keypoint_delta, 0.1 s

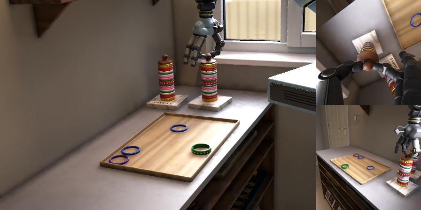R 185 448 1876, 0 100 0, -88 0 -48, 20, tips 0 -24 159, 30 94 176, 0 19 160, -30 94 176. Camera 671, -3 33 94, 100 8 0

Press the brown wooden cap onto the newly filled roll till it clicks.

R500500500505500502495500497t500496499i500500500m500504500r500500500
